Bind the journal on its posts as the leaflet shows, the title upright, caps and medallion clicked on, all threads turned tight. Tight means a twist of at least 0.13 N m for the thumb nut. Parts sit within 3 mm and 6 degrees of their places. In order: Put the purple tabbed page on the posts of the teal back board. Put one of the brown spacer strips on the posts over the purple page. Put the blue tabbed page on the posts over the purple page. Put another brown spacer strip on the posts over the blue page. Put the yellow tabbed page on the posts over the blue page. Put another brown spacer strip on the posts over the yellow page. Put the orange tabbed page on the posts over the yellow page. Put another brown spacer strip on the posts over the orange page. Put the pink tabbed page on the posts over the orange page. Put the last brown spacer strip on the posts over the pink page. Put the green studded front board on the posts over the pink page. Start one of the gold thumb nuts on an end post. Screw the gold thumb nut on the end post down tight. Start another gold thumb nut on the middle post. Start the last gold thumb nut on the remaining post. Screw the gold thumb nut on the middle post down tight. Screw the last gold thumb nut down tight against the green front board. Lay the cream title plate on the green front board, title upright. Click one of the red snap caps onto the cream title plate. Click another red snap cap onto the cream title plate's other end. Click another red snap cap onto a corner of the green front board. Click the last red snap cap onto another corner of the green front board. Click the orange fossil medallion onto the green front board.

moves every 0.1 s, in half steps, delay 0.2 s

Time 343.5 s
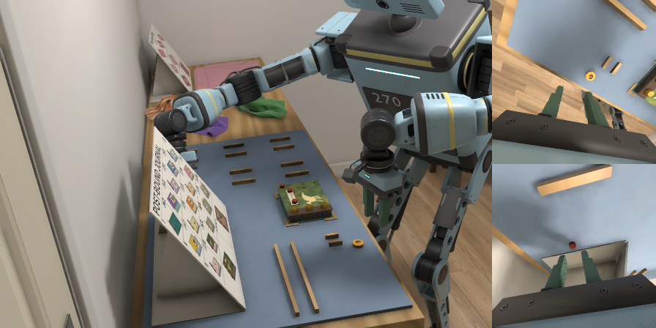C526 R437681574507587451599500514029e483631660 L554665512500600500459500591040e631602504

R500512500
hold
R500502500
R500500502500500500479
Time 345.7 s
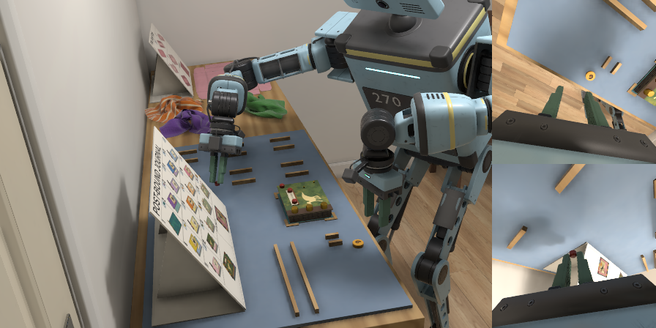C526 R466673585478586454590500457013e482629687 L554665512500600500459500591040e631602504

R604502513502540500500
R605502507502540500500
R603502503500540500500
R602502497500540498500
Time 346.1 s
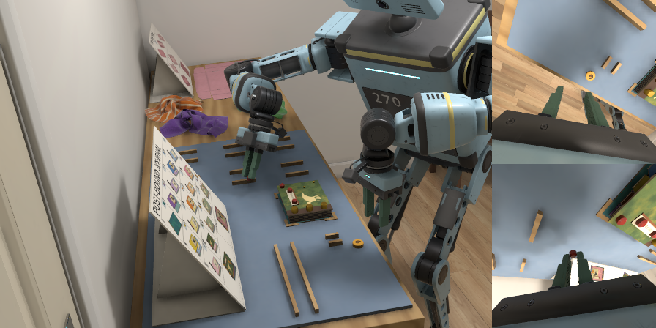C526 R489673589466586463573500432013e482633679 L554665512500600500459500591040e631602504

R604502491502540498500e520518386
R595502488502538500500e524496380
R583500485502538500500e526482385
R565500486500540498500e530476401
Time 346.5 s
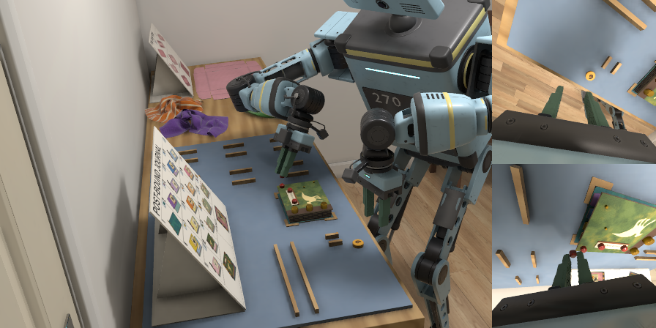C526 R511673588457587475550500413013e486636656 L554665512500600500459500591040e631601504

R549500490500540500500e527466417
R534500493500532500500e521464440
R520500496500524498500e513470463
R510500497500514498500e506482481
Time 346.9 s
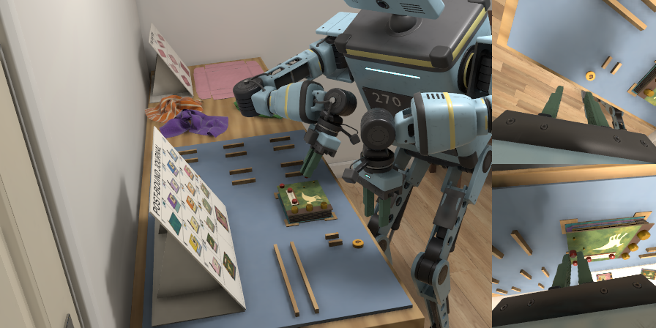C526 R524673585451586488523500403013e491630638 L554665512500600500459500591040e631602504

Re501492494
R500500500
hold
hold
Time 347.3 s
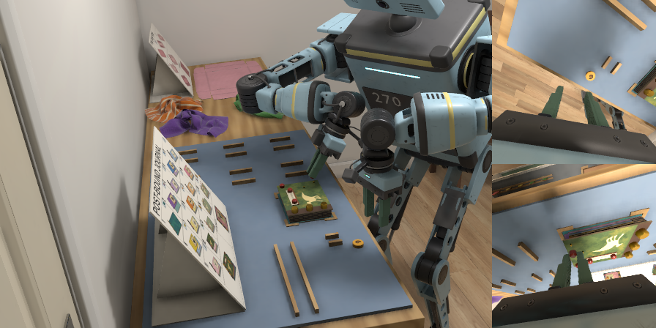C526 R526673584450587493515500401013e492627636 L554665512500600500459500591040e631602504

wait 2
R500506500
R500512502e498492500
R500512502e498484498
R500510500e498484498
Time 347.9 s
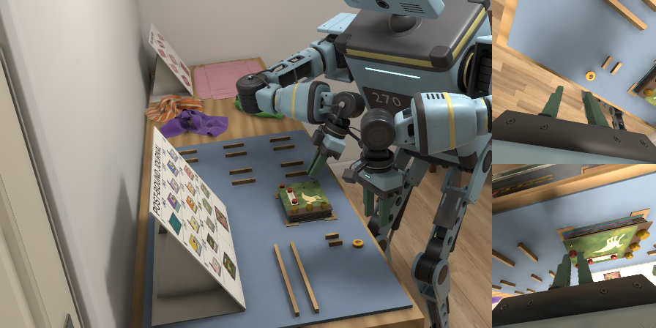C526 R526674585450587493515500401013e492627636 L554665512500600500459500591040e631602504

R500510500e498484498
R500508500e498484498
R500508500e502488496
R502512500e502492496
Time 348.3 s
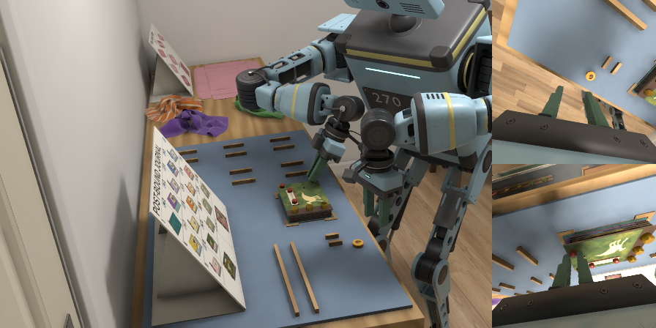C526 R526676585450586493515500401013e491623635 L554665512500600500459500591040e631602504

R502516500e502492496
R502518500e500490498
R504518502e500490498
R502520502e500492498
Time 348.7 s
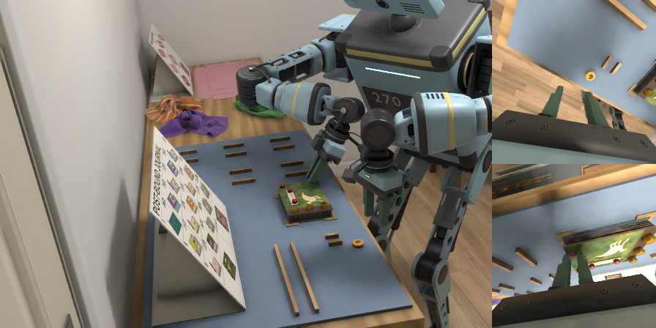C526 R526677585449586492515500401013e492620634 L554665512500600500459500591040e631601504

R502520502502500496500
hold
R500512500
hold
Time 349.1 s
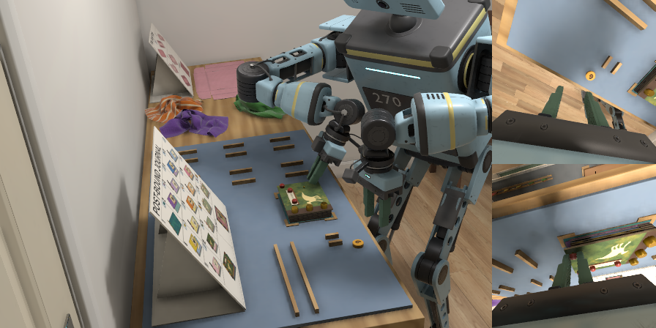C526 R526678585450586493514500401013e492618634 L554665512500600500459500591040e631602504

hold
R500506500e500494500
R500502500500500498510e502488498
Re502490498
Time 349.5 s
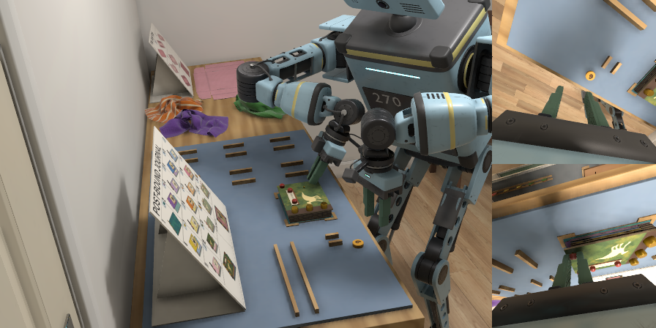C526 R526678585450586493515500401013e492617634 L554665512500600500459500591040e631602504

hold
hold
R500500502
R500494502e502490498
R500486500502500498500e498474500
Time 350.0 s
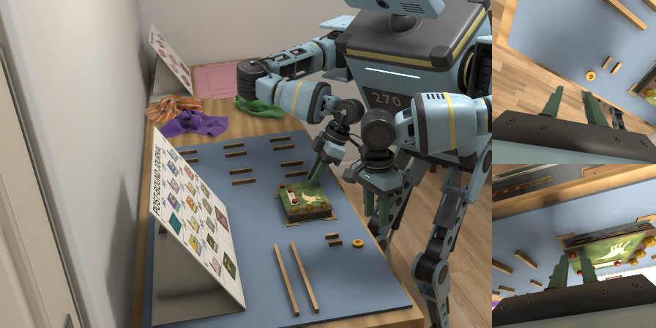C526 R526678585450587492514500401022e492616633 L554665512500600500459500591040e631602504

R502488498503500488500e495470508
R504494500502500478500e484484525
R502498502504500474500
R502498502504500474500
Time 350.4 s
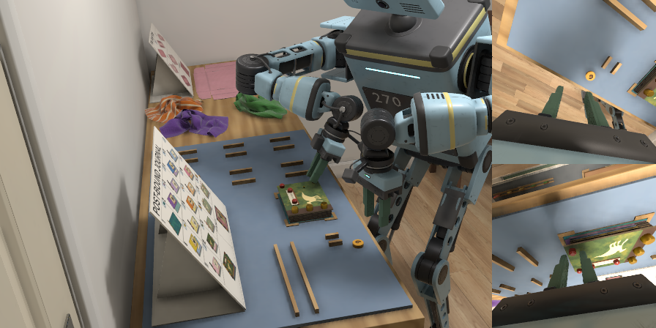C526 R526676585456590494514500401023e490611636 L554665512500600500459500591040e631602504

R504498500504500474500
R504498500504500472500
R504498500504500472500
R502496500504500474500
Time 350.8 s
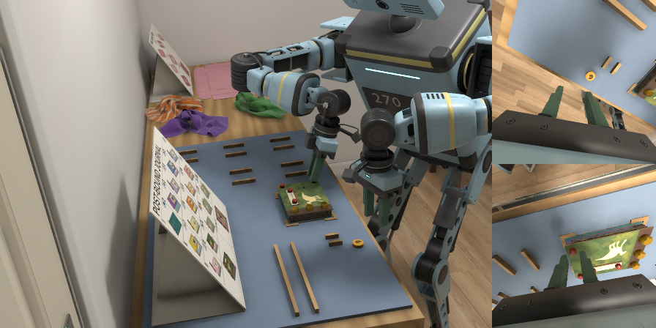C526 R527676585475597497515500401023e487613643 L554665512500600500459500591040e631602504

R504496502504500474500
R504496500504500474500e492522525
R502498500503500484500
hold
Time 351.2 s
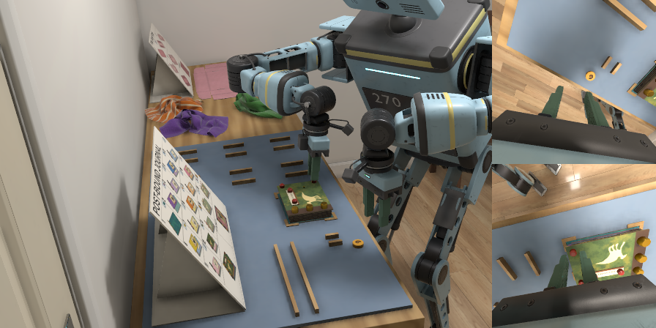C526 R528675585495600499514500401023e484617648 L554665512500600500459500591040e631602504

hold
R500500500500500500477
hold
hold
